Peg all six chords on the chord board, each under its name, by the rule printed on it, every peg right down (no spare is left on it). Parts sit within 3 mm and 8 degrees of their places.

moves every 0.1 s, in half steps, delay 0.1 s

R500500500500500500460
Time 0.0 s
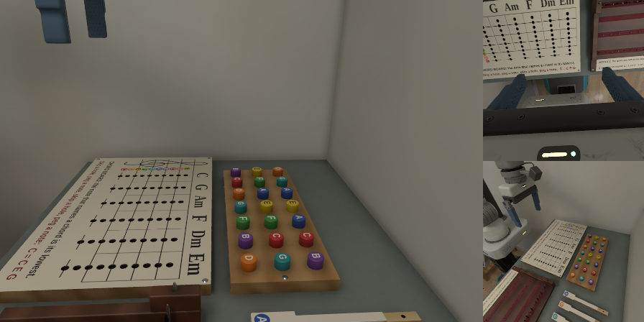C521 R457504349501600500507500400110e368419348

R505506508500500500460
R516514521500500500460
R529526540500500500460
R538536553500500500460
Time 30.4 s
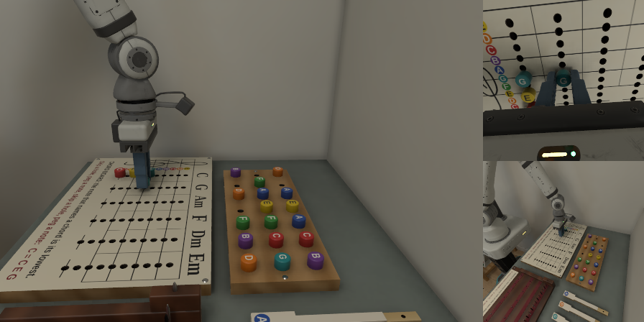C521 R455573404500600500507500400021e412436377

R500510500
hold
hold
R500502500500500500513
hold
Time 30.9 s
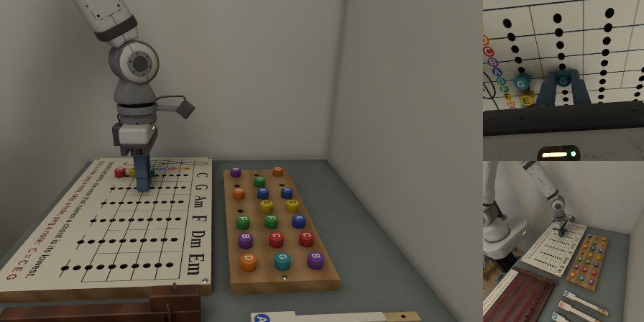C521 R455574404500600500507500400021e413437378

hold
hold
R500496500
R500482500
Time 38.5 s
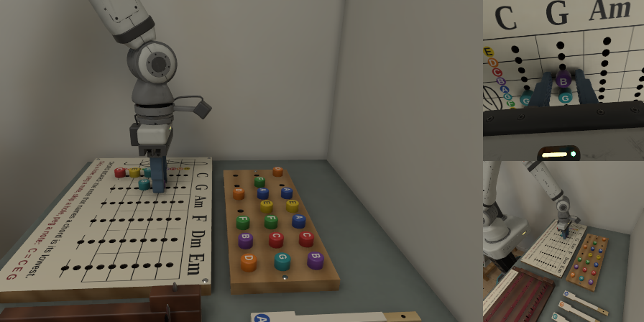C521 R463574404500600500507500400034e417439378

R500478500
R508464499
R531460494
R557470487
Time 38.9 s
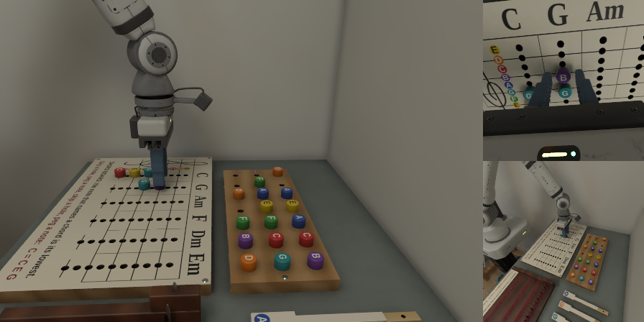C521 R464570404500600500507500400034e415438376

R586484481
R602496476
R612500475
R606500476
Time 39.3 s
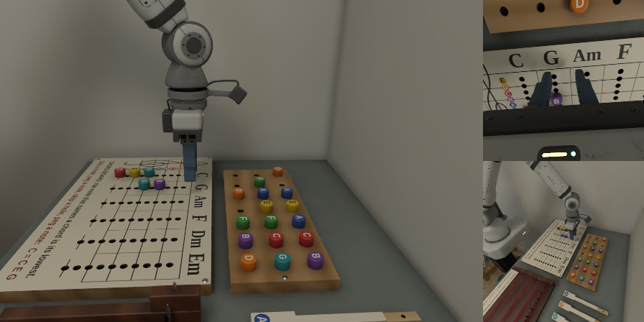C521 R481567400500600500507500400034e420440374

R594500479
R574504484
R549516488
R529520494
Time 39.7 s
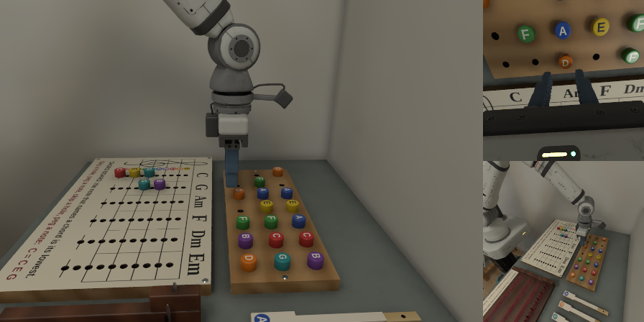C521 R498567396500600500507500400034e431448372

R510514497
hold
hold
hold
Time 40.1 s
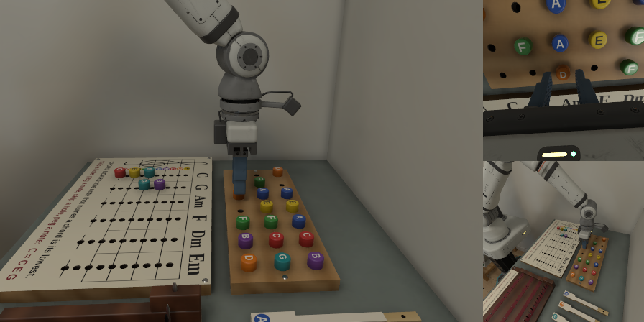C521 R501570395500600500507500400034e434451372

R502512500
R502524500
R500526500
R500516500
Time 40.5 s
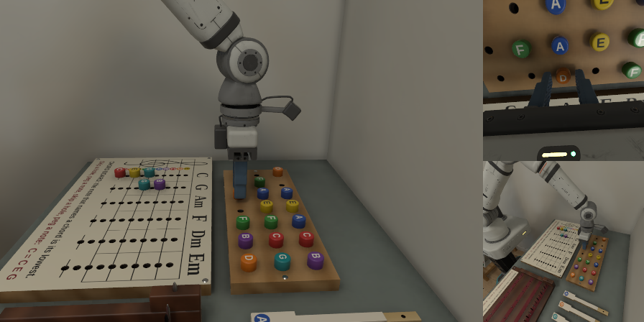C521 R501573395500600500507500400034e435452372

hold
hold
R500500500500500500478
hold
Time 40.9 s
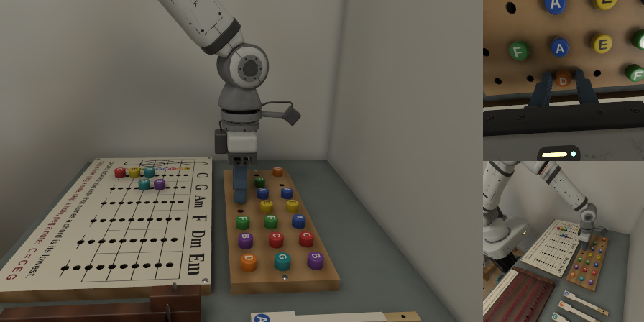C521 R501574395500600500507500400034e436453372

hold
hold
hold
hold
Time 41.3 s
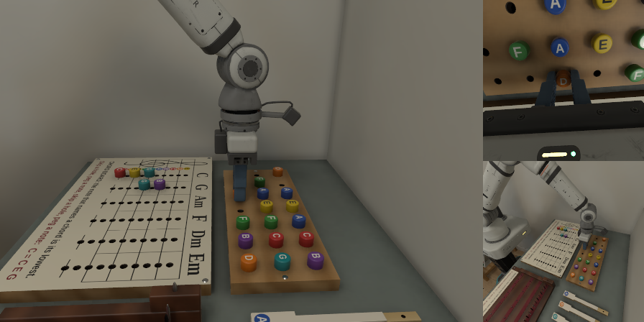C521 R501574395500600500507500400021e436453372

R498496500
R498484500
R498470502
R488454503
R471450508
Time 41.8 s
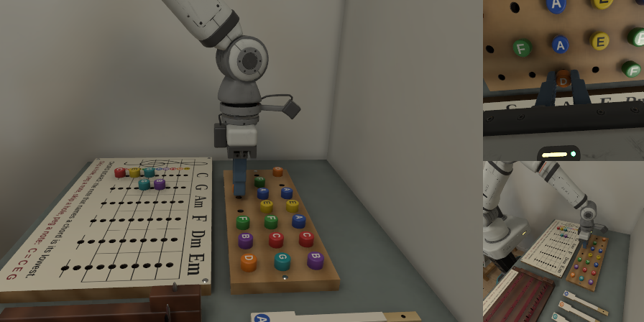C521 R501570395500600500507500400021e434452372

R436462519
R405482529
R385496535
R387500533
